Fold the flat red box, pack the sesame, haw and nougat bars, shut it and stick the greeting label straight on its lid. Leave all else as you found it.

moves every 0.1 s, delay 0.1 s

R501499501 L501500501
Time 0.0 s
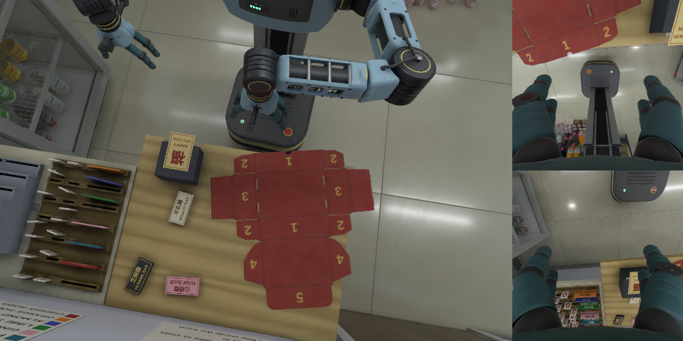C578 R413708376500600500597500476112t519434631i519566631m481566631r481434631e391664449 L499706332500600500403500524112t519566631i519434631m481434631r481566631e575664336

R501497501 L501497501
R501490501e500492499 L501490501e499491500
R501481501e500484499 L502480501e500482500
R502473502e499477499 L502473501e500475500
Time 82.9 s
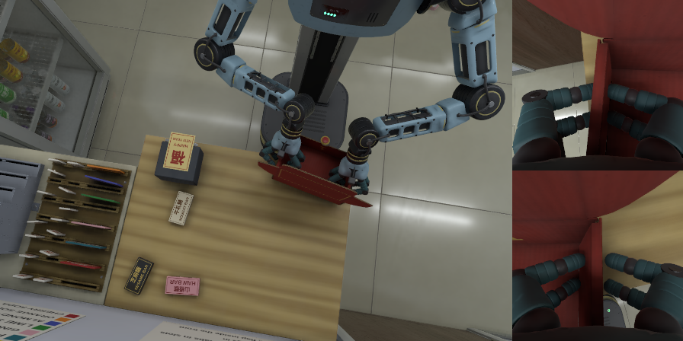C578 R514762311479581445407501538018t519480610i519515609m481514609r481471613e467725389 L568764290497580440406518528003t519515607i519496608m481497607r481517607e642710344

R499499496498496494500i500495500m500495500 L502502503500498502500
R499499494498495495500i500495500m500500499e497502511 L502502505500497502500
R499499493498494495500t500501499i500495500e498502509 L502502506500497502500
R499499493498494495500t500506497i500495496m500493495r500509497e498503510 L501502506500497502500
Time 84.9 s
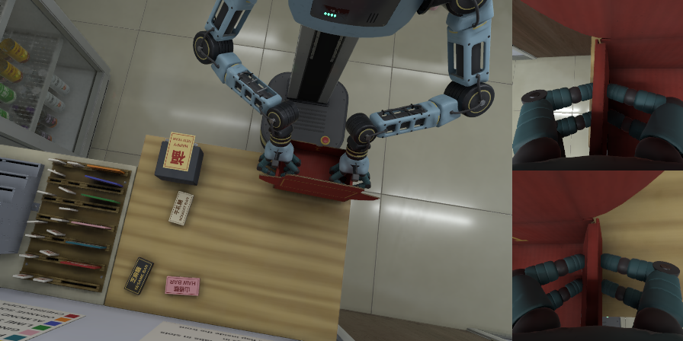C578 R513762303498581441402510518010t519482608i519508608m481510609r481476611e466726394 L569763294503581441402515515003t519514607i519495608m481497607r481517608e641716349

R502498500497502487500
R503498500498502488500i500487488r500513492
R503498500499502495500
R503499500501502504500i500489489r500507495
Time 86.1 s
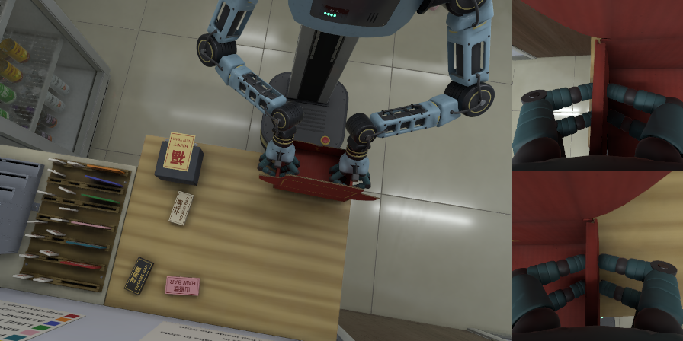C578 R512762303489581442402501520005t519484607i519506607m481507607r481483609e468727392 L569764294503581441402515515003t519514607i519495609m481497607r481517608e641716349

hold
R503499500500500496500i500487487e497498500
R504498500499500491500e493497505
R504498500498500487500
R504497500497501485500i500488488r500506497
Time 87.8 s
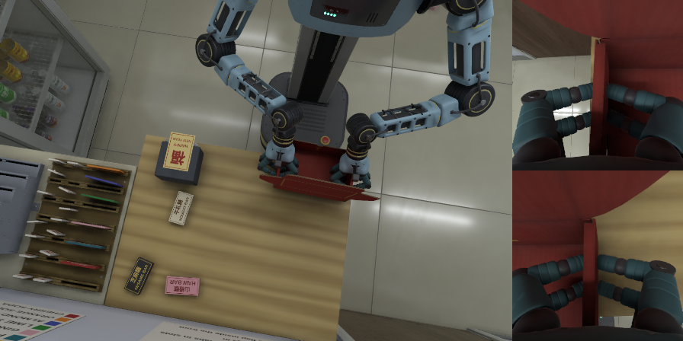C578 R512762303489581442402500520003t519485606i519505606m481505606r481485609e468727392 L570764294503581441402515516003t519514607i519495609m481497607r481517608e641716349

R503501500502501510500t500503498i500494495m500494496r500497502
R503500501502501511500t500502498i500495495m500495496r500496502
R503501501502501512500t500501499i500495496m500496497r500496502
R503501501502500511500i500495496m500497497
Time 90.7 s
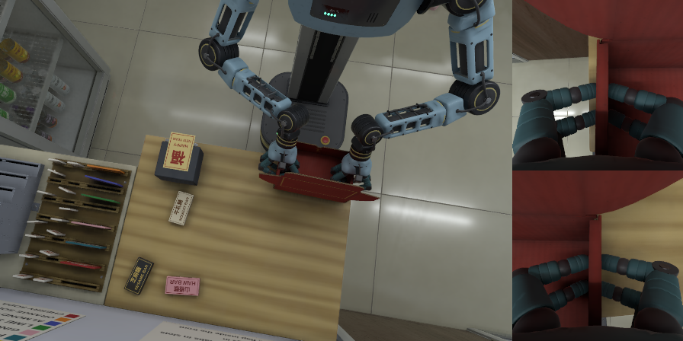C578 R512763303481581445402491520005t519486606i519507607m481505606r481483609e470727388 L569763293496580441402509519004t519515608i519495608m481497607r481518608e644715349

B530490505
B540487506
B548485506
Rm500494494 B553483507
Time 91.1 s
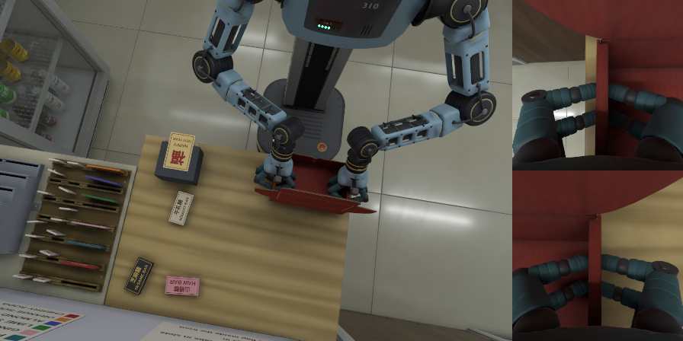C578 R508763291482581444402491518005t519486606i519507607m481505606r481483609e465727378 L565763281496580441402509518004t519515608i519495608m481497607r481518608e640715341

Li500508495m500509491r500496496 B555483508
R503499501 B552484508
B547485507
B538488505
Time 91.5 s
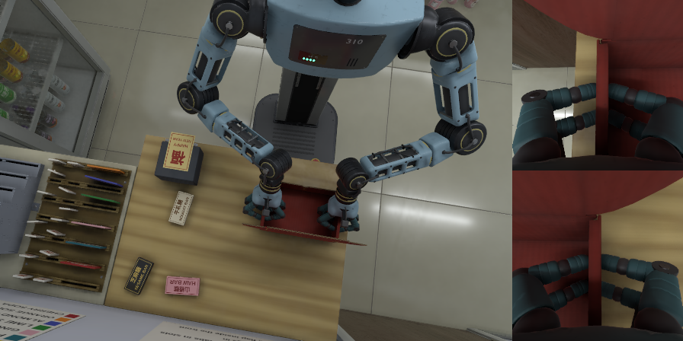C578 R500764269484582445402491516005t519485606i519507607m481505606r481483609e456727356 L558763260498581441402509516004t519515608i519495608m481497607r481518608e631715322

Rr500501500 B528491504
B515495502
hold
Ri500493494
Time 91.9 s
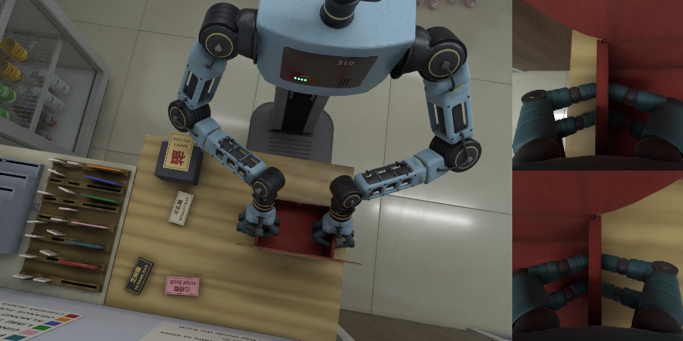C578 R496764259484582444402491515005t519485606i519507607m481505606r481483610e451727343 L554763251498581441402509515004t519515608i519495608m481497607r481518607e627715312

hold
hold
hold
hold
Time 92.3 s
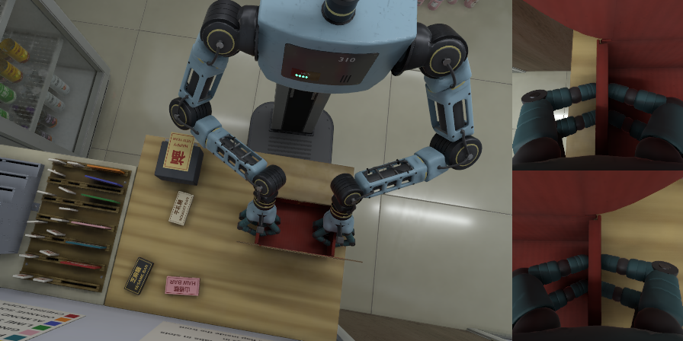C578 R497763260484581444402491515005t519485606i519507607m481505606r481483610e451727343 L555763252498580441402509515004t519515608i519495608m481497607r481518607e627715312

hold
hold
Rt500501499i500496497m500497497 Lt500497498i500504498m500505496r500498499
Rt500499500i500500501m500499500r500500499 Lt500499500i500499500m500500499r500499500
Rt500498500i500502500m500502500r500498500 Lt500502500i500498500m500498500r500502500
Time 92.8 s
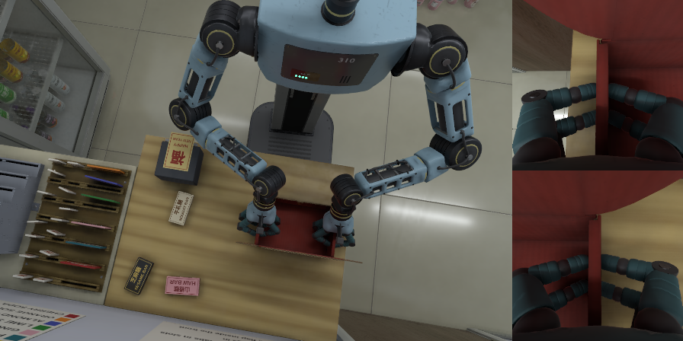C578 R497763260484581444402491515005t519485606i519507607m481505606r481483610e451727343 L554763251498581441402509515004t519515608i519495608m481497607r481518607e627715312

Rt500496500i500504500m500504500r500495500 Lt500504500i500496500m500496500r500504500
Rt500492501i500514499m500515500r500492500 Lt500509501i500485500m500485500r500508503
Rt500495502i500516500m500518501r500495500 Lt500509501i500481499m500480500
Rt500496501i500515500 Lt500504501i500484500m500483501r500504502
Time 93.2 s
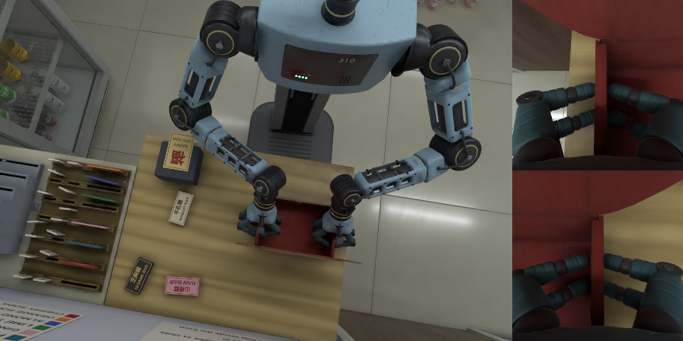C578 R497763259484581444401492515015t519481607i519512608m481510607r481479610e451727343 L554763251498581441402508515013t519519608i519490609m481492608r481521608e626715312

Rt500499501i500506501m500507501 Li500493500m500492501r500499499
R501488505i500501501m500501501 L500488505
R502468512i500499501 L501465513r500498499
R501451519 L506445518500501500500i500501500
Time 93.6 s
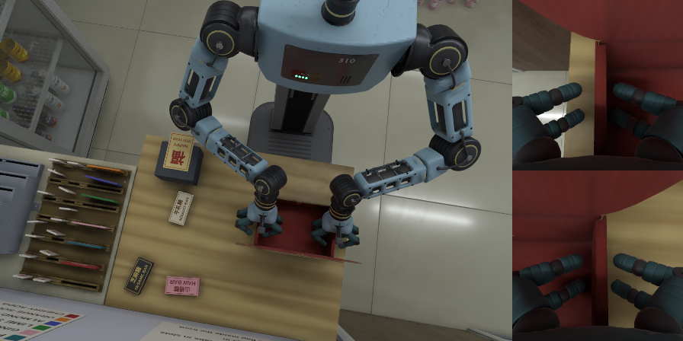C578 R498763260484581443402491515030t519477608i519524608m481524608r481476610e451727343 L554763252498581441401508515032t519524609i519476609m481476609r481524609e626715312

R498445522e493494495 L512436520502503500500e518481494
R486451520e486492499 L524440513505508501500e530472498
R469464515499502500500e475488507 L539447503509514502500e544461506
R451477510499503500500 L551453494512520503500e554453517
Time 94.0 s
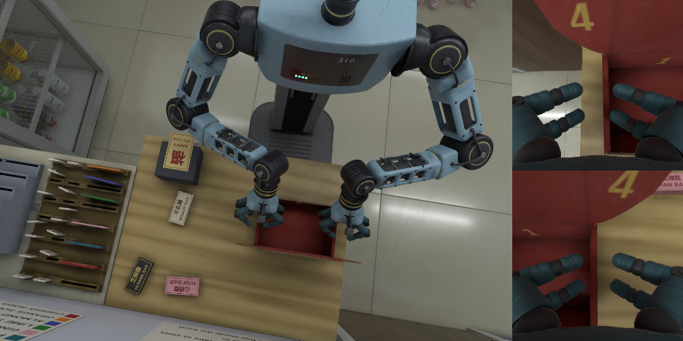C578 R496744267485581443401492515029t519477609i519523609m481523609r481476610e446724343 L559741258494582444402507521031t519523609i519477609m481477609r481523609e636706311

R438486505499504500500 L558454490513523503500
R433494496499504500500 L549461492511519503500
R433500484498504499500 L530474495507512503500
R434506473498505499500e476481514 L512489498
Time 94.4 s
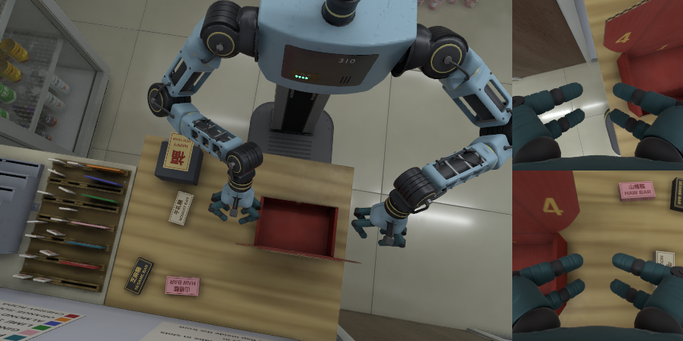C578 R476740267483580442402493519029t519477609i519523609m481523609r481476610e433718353 L576727255479589459410499544031t519523609i519477609m481477609r481523609e651692319

R436510465498506499500e483484506
R437512462498506499500
R438512461497506499500
R439511462497506499500
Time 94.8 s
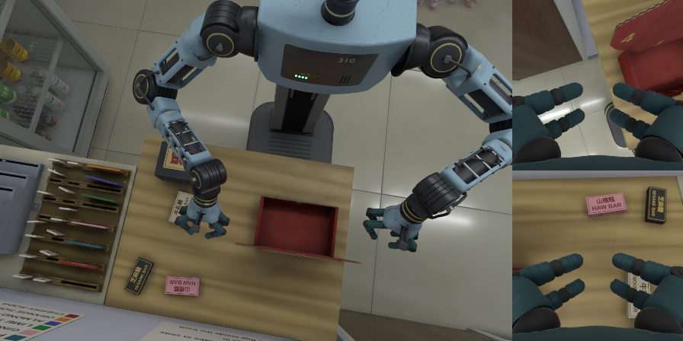C578 R456743257481580442403495524029t519477609i519523609m481523609r481476610e429714354 L578726254477589461411497546031t519523609i519477609m481477609r481523609e652691319

R439511462497506499500
R439512461497506499500
R439513461497505499500
R439512461497505499500e508494471
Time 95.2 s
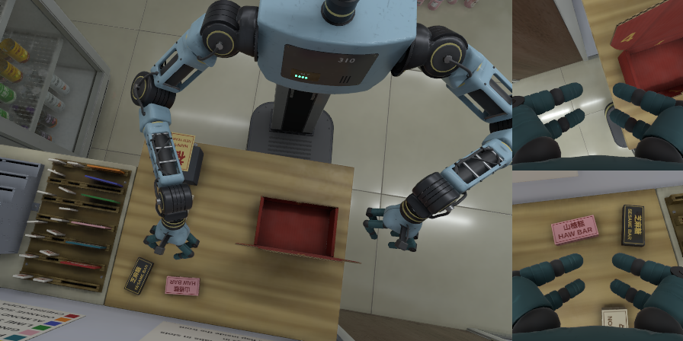C578 R435747243479578442405498531029t519477609i519523609m481523609r481476610e429712350 L578726255477589461411497546031t519523609i519477609m481477609r481523609e652691319

R439512461497505499500e510491465
R451509468498505499500
R471506481
hold
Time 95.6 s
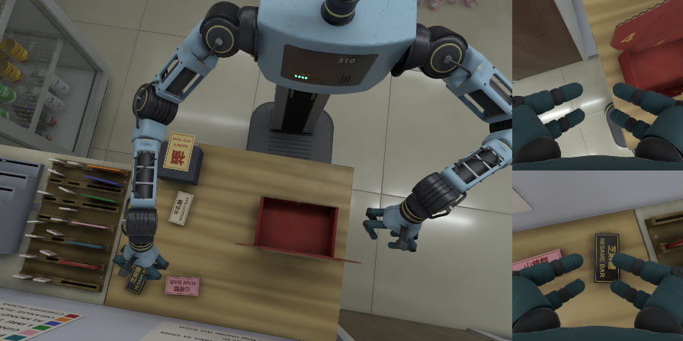C578 R414751230477577441407500537029t519477609i519523609m481523609r481476610e432709339 L577726255477589461411497546031t519523609i519477609m481477609r481523609e652691319

R499500500
R501499501499500501500
hold
hold
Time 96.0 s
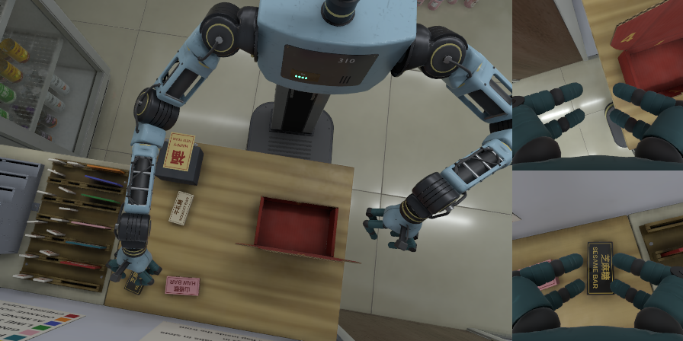C578 R411752228476577441407501538029t519477609i519523609m481523609r481476610e433709337 L578726255477589461411497546031t519523609i519477609m481477609r481523609e652691319

hold
hold
R501499502
R500499503 L501499502
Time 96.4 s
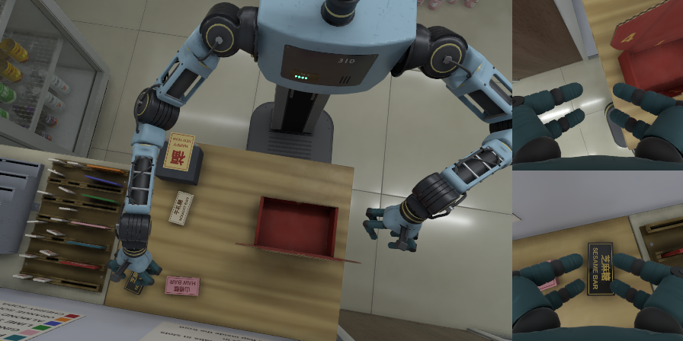C578 R411752228476577441407500538029t519477609i519523609m481523609r481476610e433709337 L578726255477589461411497546031t519523609i519477609m481477609r481523609e652691319

R499498504 L501499503
hold
hold
hold
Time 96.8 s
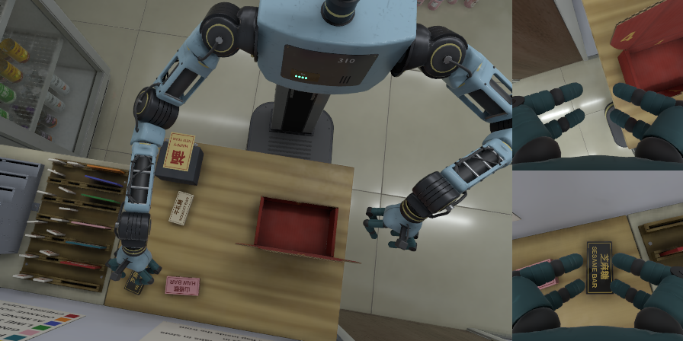C578 R411752229476577441407500538029t519477609i519523609m481523609r481476610e432709338 L578726255477589461411497546031t519523609i519477609m481477609r481523609e652691319

hold
Lt500504506i500496506m500496506r500504506
Lt500516516i500483517m500483517r500517517
Lt500530521i500468522m500468522r500532522
Lt500534516i500462517m500462517r500538517
Lt500527507i500474508m500474508r500527508
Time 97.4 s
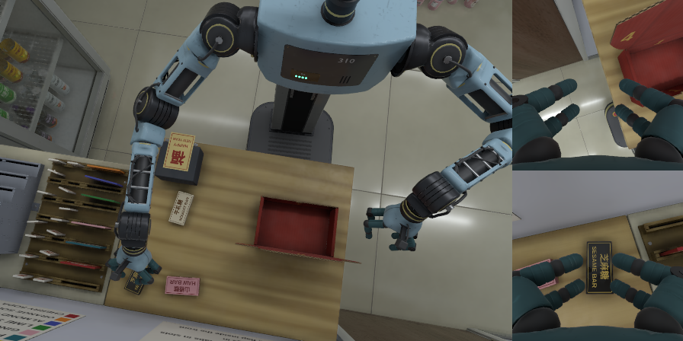C578 R411752229476577441407500538029t519477609i519523609m481523609r481476610e432709338 L578726255477589461411497546058t519538624i519464623m481463623r481536623e652691319

Li500485502m500485502r500515502
Lt500507500i500493500m500493500r500507500
hold
Rt500499501 Lt500501500
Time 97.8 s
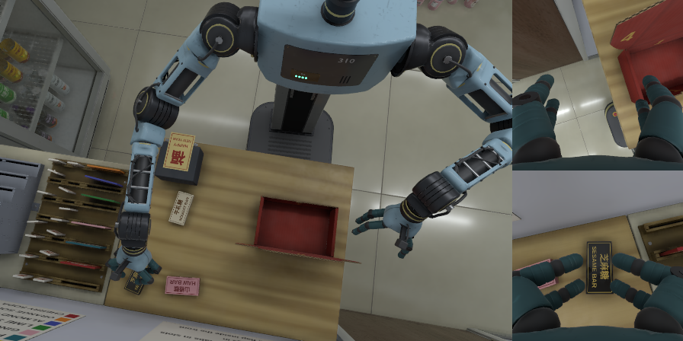C578 R411752229476577441407500538029t519477609i519523609m481523609r481476610e432709338 L578726255477589461411497546112t519565631i519436632m481436632r481564632e652691319

Rt500495506i500504506m500504506r500496505
Rt500484517i500517517m500517517r500484516
Rt500470521i500532522m500532522r500468521
Rt500466517i500538517m500538517r500463517
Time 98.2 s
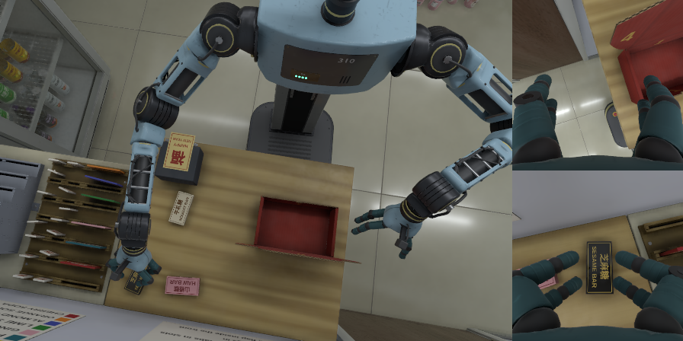C578 R411752229476577441407500538058t519462624i519536623m481536623r481464623e432709338 L578726255477589461411497546112t519566631i519434631m481434631r481566632e652691319

Rt500472507i500527509m500527509r500473509
Ri500515501
Ri500507499m500507499r500493499
Rm500504499r500496499
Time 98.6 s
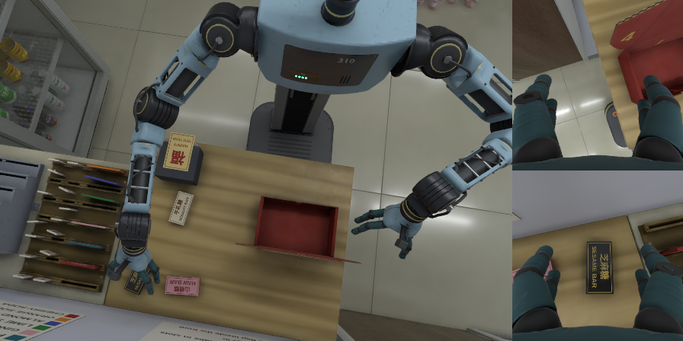C578 R411752229476577441407500538112t519434631i519564631m481564631r481436631e432709338 L578726255477589461411497546112t519566631i519434631m481434631r481566632e652691319

R500500501t500504500i500496500m500497500r500504500
R499507498t500512500i500488500m500488500r500512500
R497515495
R497522492t500511500i500489500m500489500r500511500
R496523491t500511499i500490499m500490499r500510499
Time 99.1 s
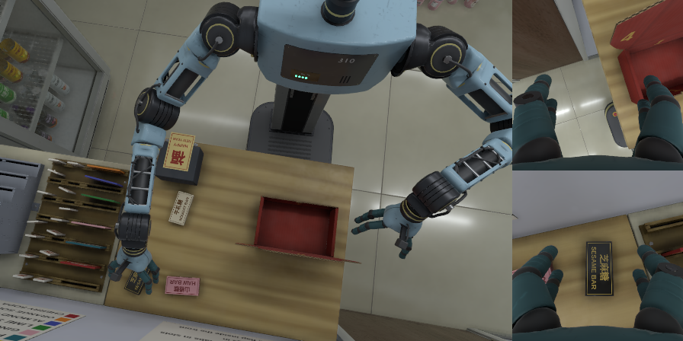C578 R410754228476577441407500538096t519444631i519556632m481556632r481444632e433709337 L578726255477589461411497546112t519566631i519434631m481434631r481566632e652691319

R498517494t500511500i500489500m500489500r500511500
Rt500501500i500498500m500498500r500502500
Rt500510500i500484500m500484500r500516500 L500499501
Rt500501500i500499500m500499500r500501500
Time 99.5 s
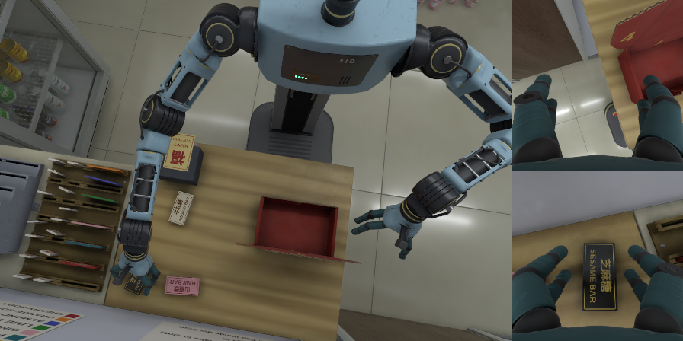C578 R409760225476577441407501538074t519455631i519546631m481546631r481454631e436710333 L578726255477589461411497546112t519566631i519434631m481434631r481566632e652691319

Rt500512499i500484499m500484499r500516499
Rt500503500i500497500m500497500r500503500
Rt500512500i500489500m500489500r500511500
R500499501t500506500i500492499m500492499r500508499
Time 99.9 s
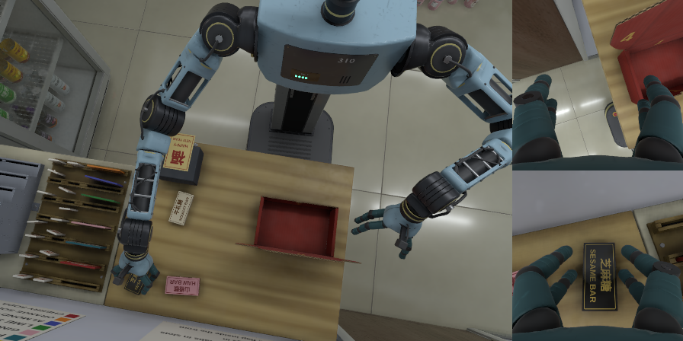C578 R409760225476577441407500538057t519463631i519536631m481536631r481465631e436710333 L578726255477589461411497546112t519566631i519434631m481434631r481566632e652691319

Rt500503500i500497500m500497500r500503500
Rt500502499i500496499m500496499r500504499
Rt500511497i500485496m500484496r500516496
Rt500518495i500474491m500472491r500528491
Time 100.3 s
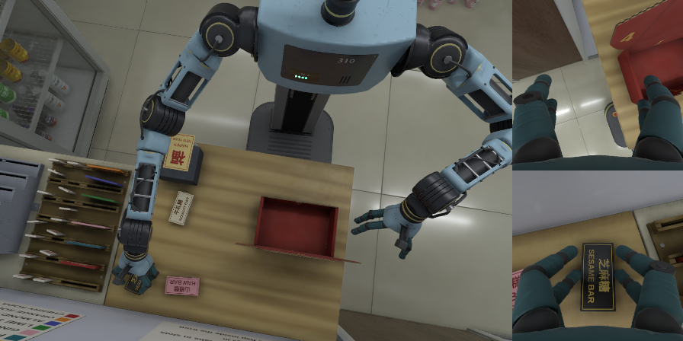C578 R409760225476577441407500538045t519468631i519530631m481532631r481469631e436710333 L578726255477589461411497546112t519566631i519434631m481434631r481566632e652691319

Rt500516496i500476492
R501498502t500494503i500509503m500499501r500500501
R501491504i500518506
R502481507t500488504
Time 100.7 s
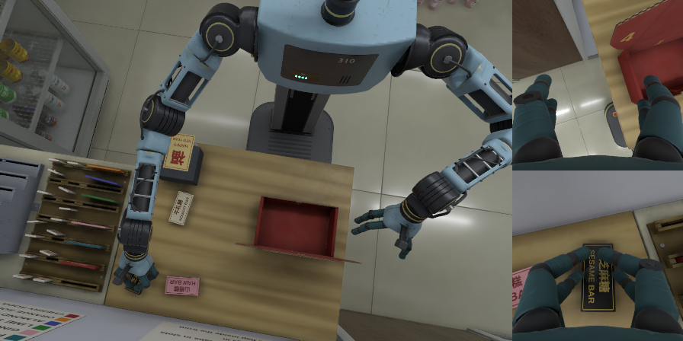C578 R409760225476577441407500538018t519479629i519514627m481530631r481471631e436710334 L578726255477589461411497546112t519566631i519434631m481434631r481566632e652691319

R503473509m500498500
R504472510
R503480508
R502489504
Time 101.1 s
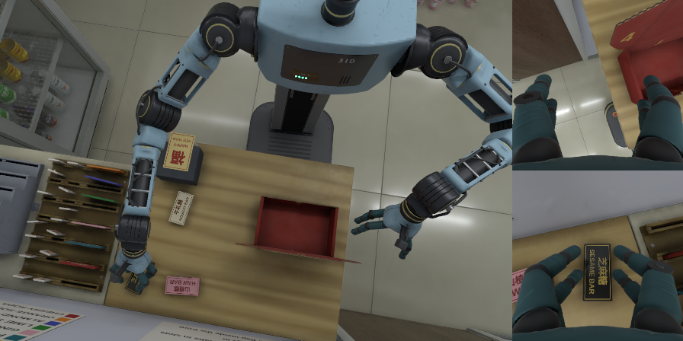C578 R410753228476577440407500538040t519471631i519528631m481529631r481471631e433710337 L578726255477589461411497546112t519566631i519434631m481434631r481566632e652691319

hold
hold
hold
Rt500496500i500505500m500504500r500496500
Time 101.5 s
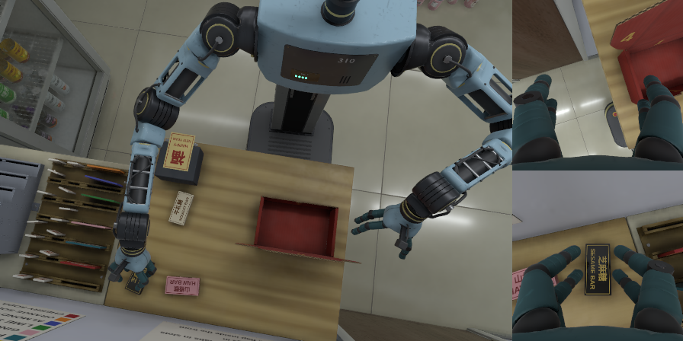C578 R410751228476577441407500538041t519471631i519528631m481529631r481471631e432709337 L578726255477589461411497546112t519566631i519434631m481434631r481566632e652691319

Rt500489500i500511500m500511500r500489500
hold
hold
hold
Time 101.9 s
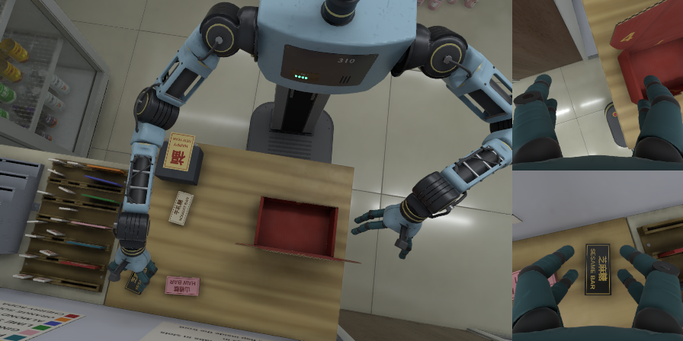C578 R410750228476577441407500538060t519461632i519538631m481538631r481462632e432709337 L578726255477589461411497546112t519566631i519434631m481434631r481566632e652691319

hold
hold
R499505499
R498512497501500500500
R498518495
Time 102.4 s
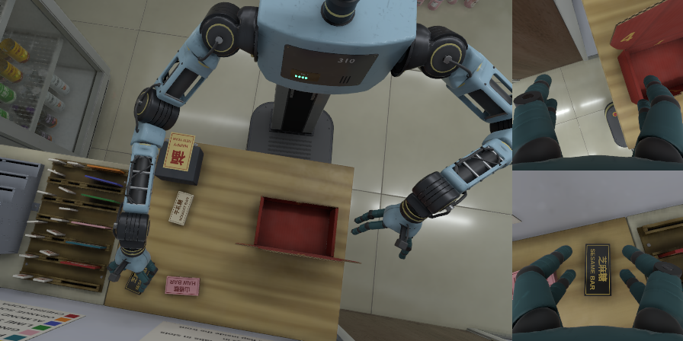C578 R410751228476577441407500538062t519460631i519539631m481539631r481461631e433709337 L578725255477589461411497546112t519566631i519434631m481434631r481566632e652691319

R498520494
R498521494
R498519494500501500500
R499514496
